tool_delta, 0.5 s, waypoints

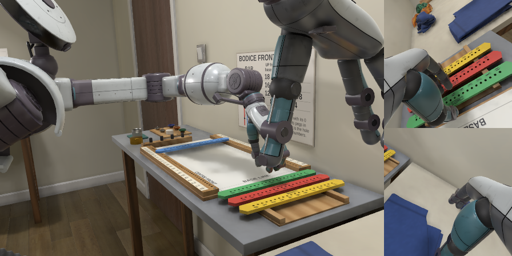R 141 95 347, 0 100 0, 93 0 36, 119, tips 21 -14 152, 30 130 154, 6 130 155. L 187 299 894, 1 100 -2, -43 3 90, 37, tips 21 -29 153, 30 -87 154, 5 -87 154. Camera 363, -1 20 98, 100 6 0

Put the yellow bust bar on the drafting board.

R500500500500500500500t500500500i500500500 L500400514501499500501t500500500i500500500m500500500
